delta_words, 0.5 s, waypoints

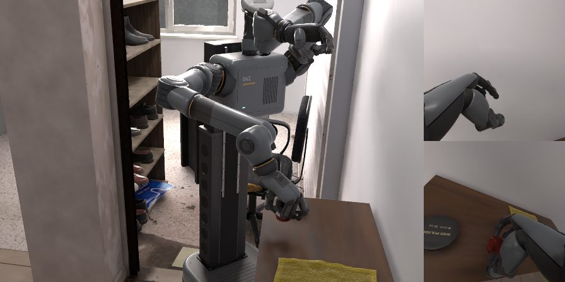R 196 617 1008, -3 99 10, 78 8 -62, 19, tips 16 22 107, 26 71 109, 6 45 63, -14 43 56. L 286 214 1157, 20 59 -79, -91 42 8, 21, tips 16 -21 124, 26 -72 125, 6 -44 75, -13 -40 66. Camera 1631, 0 37 93, 100 -1 0

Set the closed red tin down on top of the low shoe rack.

R left 3 down 30 near 1 tipleft 1 close 14t503508497i499493498m500501499r500500500 L left 1 close 1t500500500i500501500m500500500r500500500
